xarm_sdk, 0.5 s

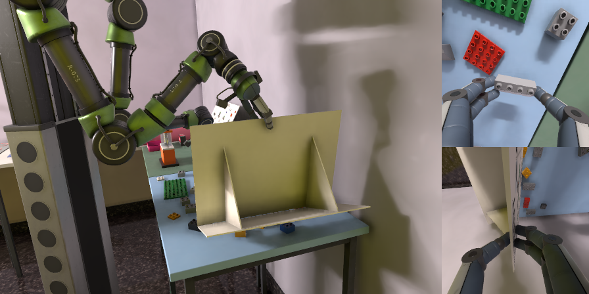R 558 -63 337, 44 22 -87, -45 89 0, 0, tips 0 -11 144, 12 6 146, -12 3 144. L 270 440 59, 9 1 -100, -52 85 -3, 55, tips 0 36 144, 12 -37 147, -12 -34 147. Base. Camera 569 -863 492, -16 95 -26, 99 15 -6
right.set_servo_cartesian([557.7, -62.5, 336.6, 179.9, 29.7, -153.1])
right.set_gripper_position(0)
right.move_thumb(0.0, -10.7, 144.3)
right.move_index(11.5, 6.5, 146.0)
right.move_middle(-11.5, 2.8, 143.9)
left.set_servo_cartesian([270.1, 439.8, 59.4, -178.1, 4.6, -148.3])
left.set_gripper_position(369)
left.move_thumb(0.0, 36.2, 144.4)
left.move_index(11.5, -37.5, 146.7)
left.move_middle(-11.5, -33.6, 146.5)
base.move(0.0, 0.0, 0.0)

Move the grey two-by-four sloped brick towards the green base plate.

right.set_servo_cartesian([557.8, -62.8, 337.1, 180.1, 29.7, -153.1])
right.move_thumb(0.0, 1.0, 139.3)
right.move_index(11.5, -1.5, 142.4)
right.move_middle(-11.5, -5.6, 139.7)
left.set_servo_cartesian([217.0, 461.5, 33.1, -178.8, 4.3, -142.3])
left.set_gripper_position(269)
left.move_thumb(0.0, 11.0, 137.9)
left.move_index(11.5, -12.3, 141.3)
left.move_middle(-11.5, -15.9, 142.8)
